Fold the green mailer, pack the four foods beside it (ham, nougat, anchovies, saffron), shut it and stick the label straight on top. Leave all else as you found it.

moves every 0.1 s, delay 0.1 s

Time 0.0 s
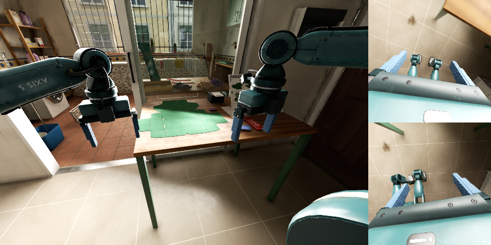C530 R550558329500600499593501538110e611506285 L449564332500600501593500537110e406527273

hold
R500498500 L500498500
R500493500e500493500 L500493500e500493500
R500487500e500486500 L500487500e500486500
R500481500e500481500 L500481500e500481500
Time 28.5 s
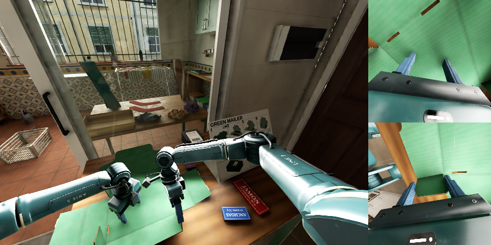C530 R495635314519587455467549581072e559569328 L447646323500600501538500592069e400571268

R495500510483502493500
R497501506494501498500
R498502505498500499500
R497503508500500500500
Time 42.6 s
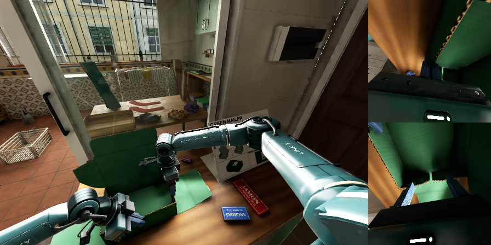C530 R485629337500600499460501591079e558557331 L464635309549585520462500592002e385579245

hold
hold
L499509501500500500515
hold
hold
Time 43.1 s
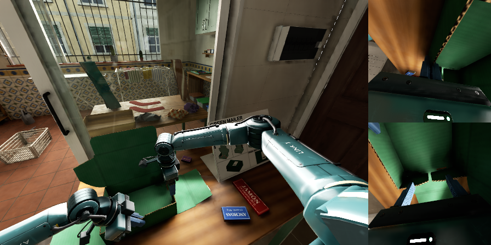C530 R485628338499600501460499592079e558556332 L464635309549585520462500592003e385579245

hold
L500495501
L500474502
L495456501500501500500
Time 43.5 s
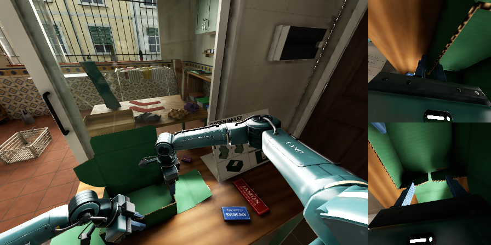C530 R485628338499600501460499592079e558556331 L464636308549585521462500592017e385580245

L480458498501508503500
L463472494502515506500
L449487491503521508500
L442499489503525509482
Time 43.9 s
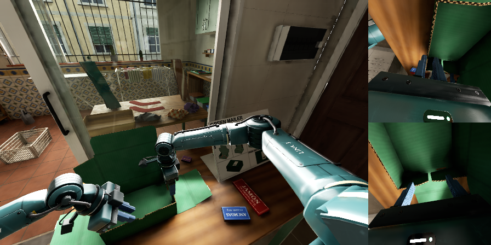C530 R485628338499600501460499592079e558556331 L456620307547587517472496596017e380571243

L438503489503526509500
L437504489504527510500e489484479
L437504489504527510500
L438506491505527510500
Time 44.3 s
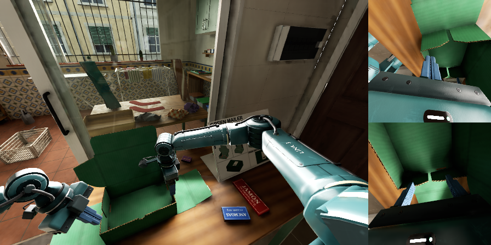C530 R485628338499600501460499592079e558556331 L431619301539592506510489599000e374564233

L438511495507530510500
R501510501 L438517501510533510500
R501512501 L440522505513534510500
R502514501 L443526508514533510500
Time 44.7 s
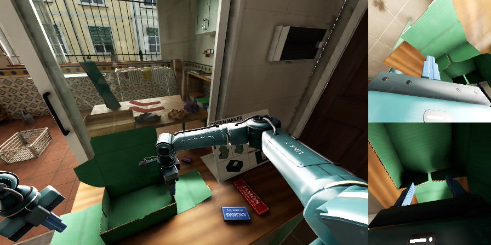C530 R485629338499600501460499592079e558556331 L404623299526596502552484584000e372562226

R502515501 L453535508511529508500
L465543507507522505500
L482543504503512503500
L497536503500504500500
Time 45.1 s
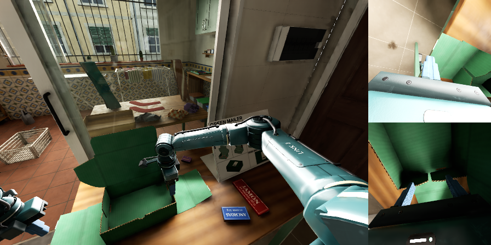C530 R485629338499600501460498592078e558556332 L384637301518598509583480552000e372565225

L508522505499498497500
L513508507501494494500
L511499506502492492500
L507494504503491492500
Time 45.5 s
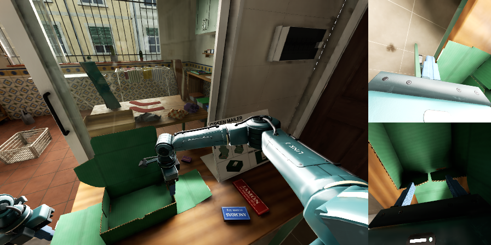C530 R485629338499600501460498592078e558556331 L386646303522597509582477552000e374569227

L511484506505491491500
L517474508507492492500
L526468512508495495500e495488489
L533468515508498499515
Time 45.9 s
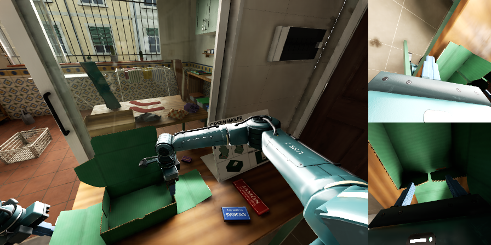C530 R485629338499600502460498592078e558556332 L389639304530593520571464560000e373568222

L535472516510502502500
L535477516511507505530
L534482516512511507500
L534485518512513508528
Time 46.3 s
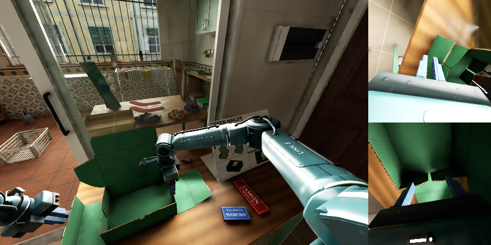C530 R485629338499600501460499592079e558556332 L402627309528590532574458552017e372564220

L534490519510514508500
L534495520508514507525
L535502519505510505500
L534508517502505503503
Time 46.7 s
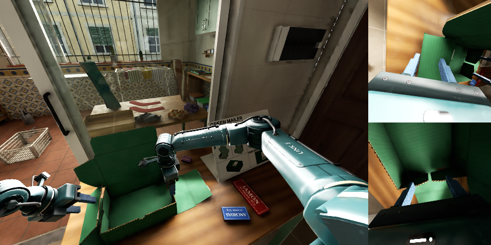C530 R485629338499600501460499592078e558556332 L415622316525588541586461533048e373566227

L531514515499502503500
L524517512497500504500e512507528
L514513507498499503500
hold
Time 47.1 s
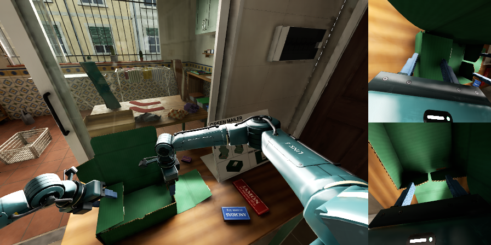C530 R485629338499600501460498592078e558556332 L430626323522589541590466526056e378570239

hold
hold
hold
L503513500495497509494
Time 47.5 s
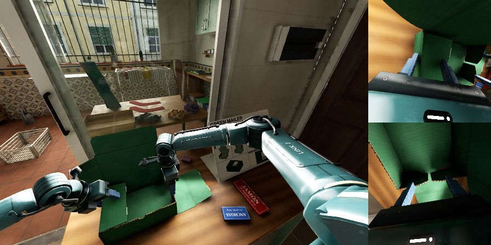C530 R485629338499600501460498592078e558556332 L430627323519589541591468527056e378570240

L504523499492494518485
L501526499495493519500
L502527498500495515480
L501525498504497510500
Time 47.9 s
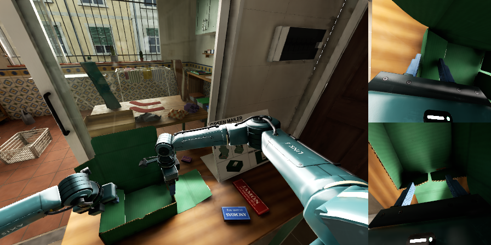C529 R485629338499600501460498592079e558556332 L429633323493593536593493537039e383571248

R502515500 L500519497505498507490
L498515498503499504490
L496515497500500500490
L496515497499500498490
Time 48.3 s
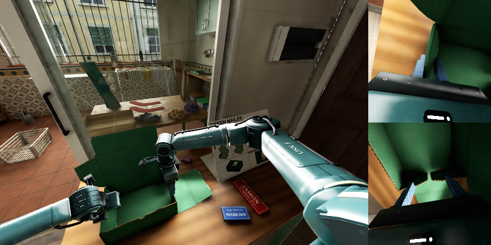C529 R485629338499600501460498592078e558556332 L427637321481589541592501539021e384574249

L497515497498500499490
L498515498498500499500
L500516499
L500520499498500499497
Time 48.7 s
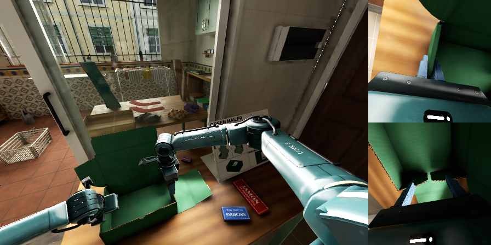C529 R485629338499600501460498592078e558556332 L426639321482589542592500539011e384574248

L500522499
L501527499
L501528499
L501526499
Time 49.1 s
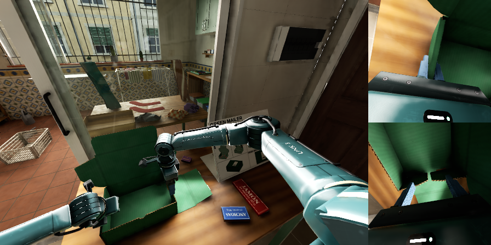C529 R485629339499600501460498592078e558556332 L426642321481589542592501540009e384576248

L501525499
L501524499498500498505
L500523500499500499511
L497522499498500504500
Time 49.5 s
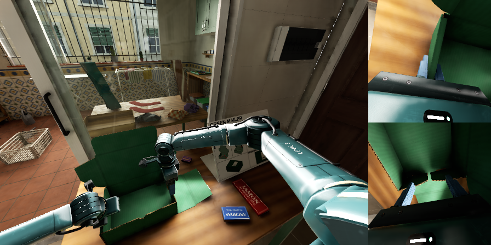C529 R485629339499600501460499592078e558556332 L426643321483590540592500539015e384576248

L494520499498500509500
L495520499499500508500
L496520500
hold
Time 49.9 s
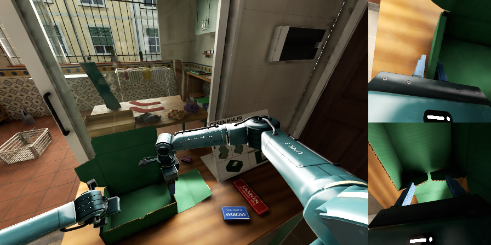C529 R485629339499600501460499592078e558556332 L425643320478590536592507538020e385576250

hold
R504496501498508498500 L500511502503499498500
R506480502498518499460 L502503503505499495487
R506478503499530500460 L501500503505498497500
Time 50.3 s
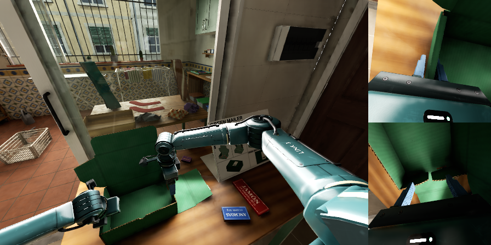C530 R486627338500600500467500594079e558556331 L426643319482591537592503538020e385575248

R509488503500538501460 L497499501504498500500
R512500505499542501460e513500498 L484500495
R515506508498542502500e515500498 L468500489
R521511513497542504460 L461501485501500500497
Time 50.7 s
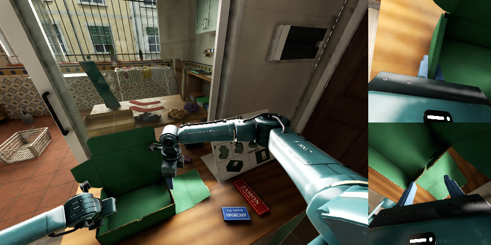C530 R490623339499600498522502598066e563554330 L422643318483590539592500540009e383575245

R528515518496542506460 L463501485
R534519522495541507460 L477500491
R536524523494539508460
R532534521494534507465
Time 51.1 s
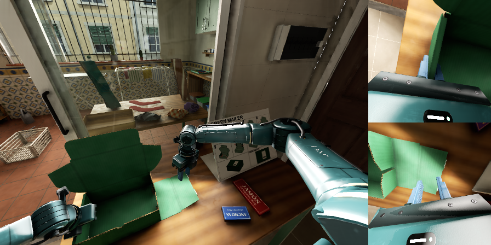C530 R503628348489599495574511567030e576557327 L411642313483590540592500539009e377571234

R524542517495526505500
R513541509496514502500e500515496 L499501500501500500500
R503534502
R493520497498500502500
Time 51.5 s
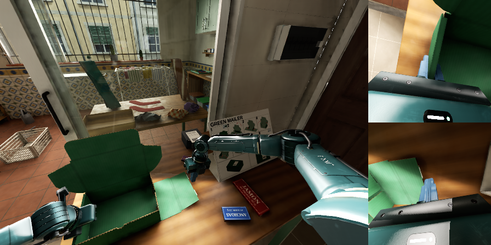C530 R511645354481598492590520539000e583564323 L410642313483590540592500539009e377571234

R487508495498500505500
R486502494498499508500
R487498494498499510500
R488488494500499511500
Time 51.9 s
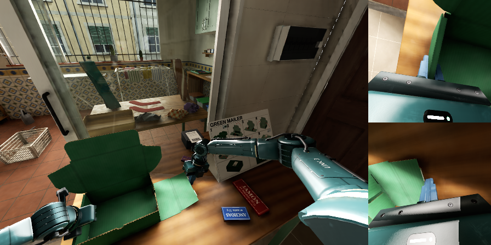C530 R508647353475596490588527538000e582567323 L410642313483590540592500539009e377571234

R483475492502499512500
R475467488505499510500
R467465485507498508515
R464470484508498506500e495491505
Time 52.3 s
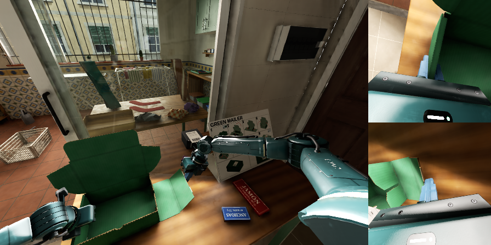C530 R501637349461592495584538540000e587566321 L410643312483591539592501539009e377571233

R465475486508499505530e490492507
R465479486508499504500
R464483486508500504528
R463488486507500503500
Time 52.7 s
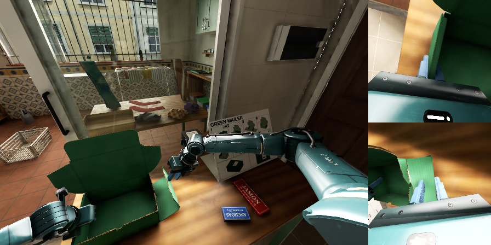C530 R486626343455589505581538545031e584563323 L410642312483590539592500539009e377571234

R464494487505500502525
R464500487503500501500
R464507486501500500503e468507507
R468513487501500498500e465506506
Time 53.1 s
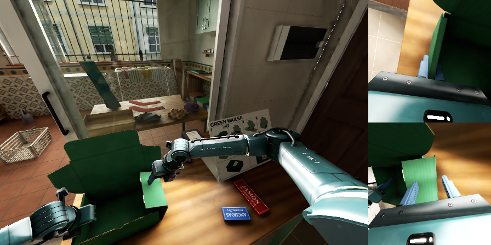C530 R471624337453588511580537547060e573565327 L410642312483590539592500539009e377571234

R474516489502501496500
R486511494502501496500
R495505498
hold
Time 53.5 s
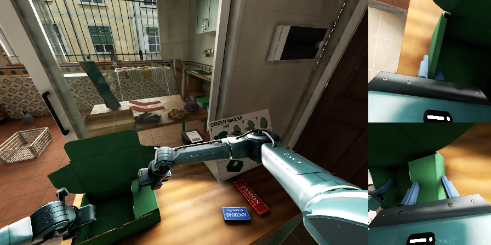C530 R462629334457589514582532547057e560567328 L410642312483591539592500540009e377571234

hold
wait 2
R498511498503503492493
R498520498507506483484
R498525497510506484500
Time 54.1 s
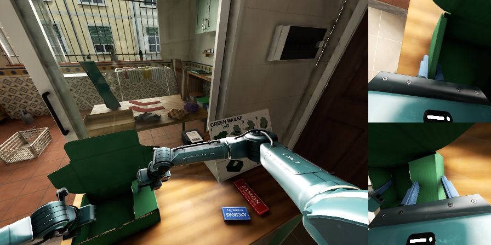C530 R462630334462591517585527546052e557567329 L410643312483591538592501540009e376571234

R499526496511504490485
R503523498511503495500
R504517498509502499490
R505515498505500500487
